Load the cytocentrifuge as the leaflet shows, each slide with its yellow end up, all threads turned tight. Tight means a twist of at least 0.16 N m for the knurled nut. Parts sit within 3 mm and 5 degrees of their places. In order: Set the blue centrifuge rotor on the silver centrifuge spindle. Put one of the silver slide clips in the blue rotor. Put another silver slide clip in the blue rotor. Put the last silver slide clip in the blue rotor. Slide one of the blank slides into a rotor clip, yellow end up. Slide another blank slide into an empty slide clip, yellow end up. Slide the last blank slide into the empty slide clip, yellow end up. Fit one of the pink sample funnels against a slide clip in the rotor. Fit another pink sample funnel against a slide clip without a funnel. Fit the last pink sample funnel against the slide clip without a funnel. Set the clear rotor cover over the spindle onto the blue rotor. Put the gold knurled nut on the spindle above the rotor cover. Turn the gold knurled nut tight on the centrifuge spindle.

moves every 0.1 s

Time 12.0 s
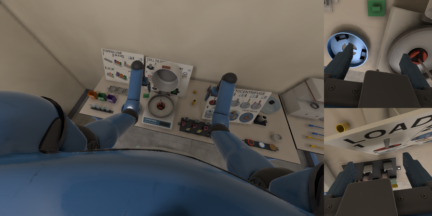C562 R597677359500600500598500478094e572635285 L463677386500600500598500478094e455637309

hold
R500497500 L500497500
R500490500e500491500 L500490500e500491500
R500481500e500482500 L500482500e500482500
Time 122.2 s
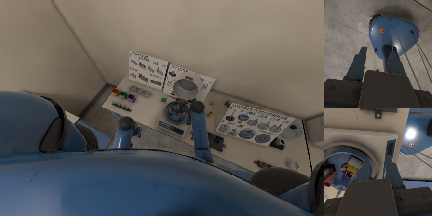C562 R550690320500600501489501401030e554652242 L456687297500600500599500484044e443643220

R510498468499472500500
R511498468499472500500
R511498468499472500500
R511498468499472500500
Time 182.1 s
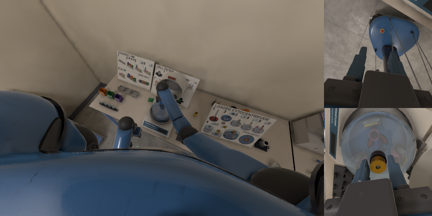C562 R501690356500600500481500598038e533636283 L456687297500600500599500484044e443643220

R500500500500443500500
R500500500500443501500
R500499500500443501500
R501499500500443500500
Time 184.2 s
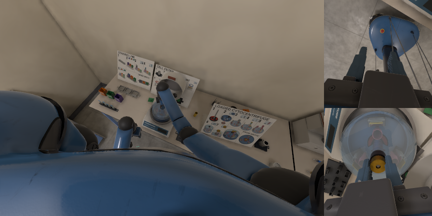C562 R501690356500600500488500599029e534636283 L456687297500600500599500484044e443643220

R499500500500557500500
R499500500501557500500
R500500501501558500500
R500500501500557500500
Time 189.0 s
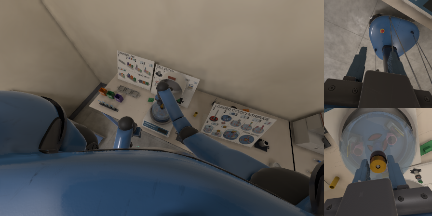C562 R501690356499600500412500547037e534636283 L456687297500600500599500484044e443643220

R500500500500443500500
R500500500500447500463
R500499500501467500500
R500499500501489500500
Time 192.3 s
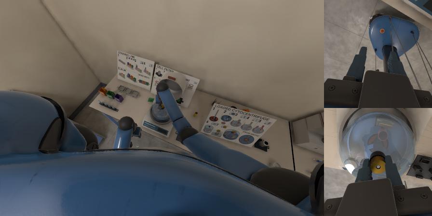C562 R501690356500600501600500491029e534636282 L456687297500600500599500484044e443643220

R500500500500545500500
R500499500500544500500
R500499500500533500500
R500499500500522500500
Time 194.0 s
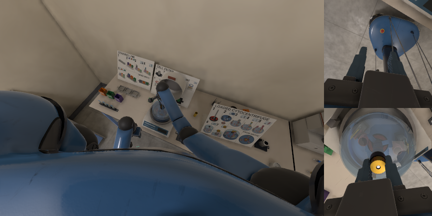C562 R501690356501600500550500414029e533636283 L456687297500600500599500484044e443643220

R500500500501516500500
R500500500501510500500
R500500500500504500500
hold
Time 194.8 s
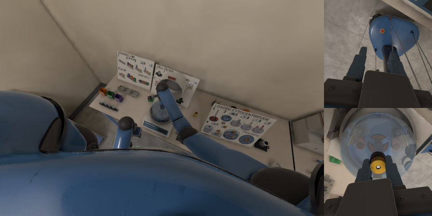C562 R501690356501600500529500404030e533636283 L456687297500600500599500484044e443643220

hold
hold
R500500500500501500514
hold
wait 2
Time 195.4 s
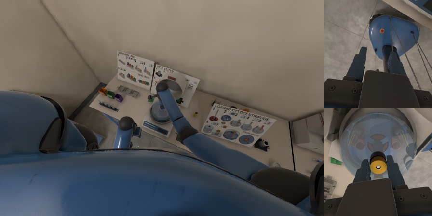C562 R501690356501600500527500404042e533636283 L456687297500600500599500484044e443643220

hold
R500499500
R500498500
R500493500
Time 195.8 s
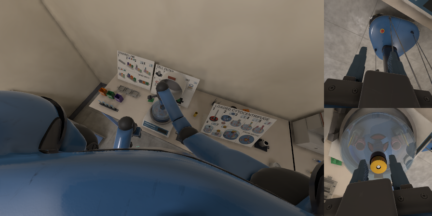C562 R501690356501600500527500404043e533636283 L456687297500600500599500484044e443643220

R501487499500499500500
R504480494500498500500
R509477487500496500500
R519485475500491500500
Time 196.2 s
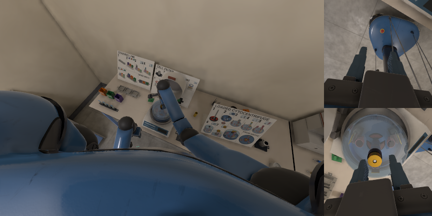C562 R503682353501600501530501405043e535638280 L456687297500600500599500484044e443643220

R529495464500487501500
R534501458502485501500
R535503456503484501500
R535504455503484500500
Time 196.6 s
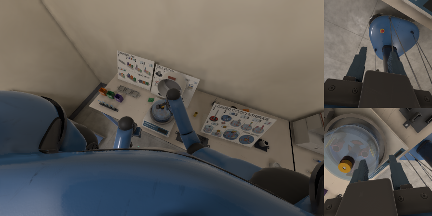C562 R517681336499600504550504414043e544648262 L456687297500600500599500484044e443643220

R534505455502484500500
R534505456501483499500
R535505456500483498500
R536504454499484498500
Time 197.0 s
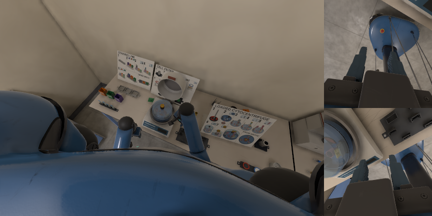C562 R532683316498600506570506429043e553652240 L456687297500600500599500484044e443643220

R536504454498484498500
R535505454497484498500
R535505454497484498500
R535504454497484499500
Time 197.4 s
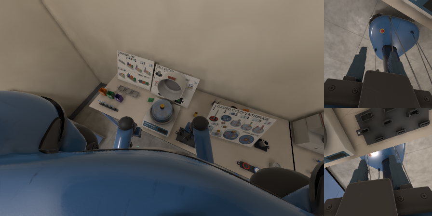C562 R548685295499600503585502448043e556651218 L456687297500600500599500484044e443643220

R535504455497484499500
R532504459498485499500
R528503464499487499500
R520503474499491499500
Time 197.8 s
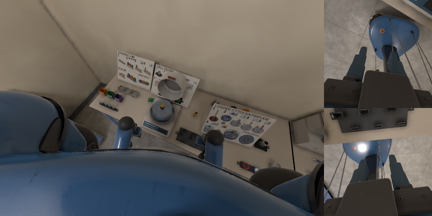C562 R561686277499600500595501468043e548645200 L456687297500600500599500484044e443643220

R512502485499494499500
R506501493
hold
hold
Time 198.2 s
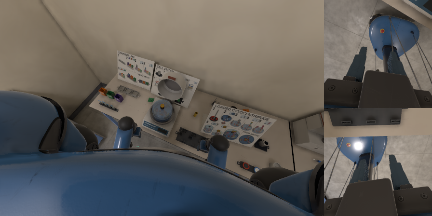C562 R565687273499600500596501473043e544643197 L456687297500600500599500484044e443643220

hold
hold
hold
hold
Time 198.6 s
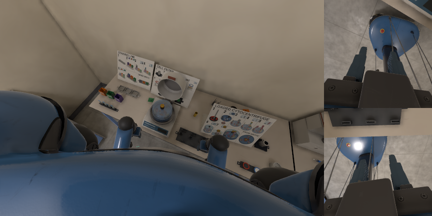C562 R565687273500600500596500473043e544643197 L456687297500600500599500484044e443643220

hold
hold
hold
hold
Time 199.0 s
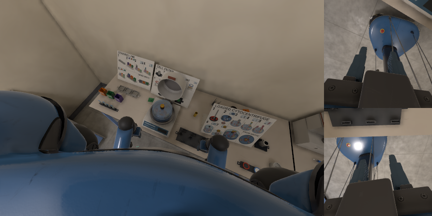C562 R565687273500600499596500473043e544643197 L456687297500600500599500484044e443643220

done
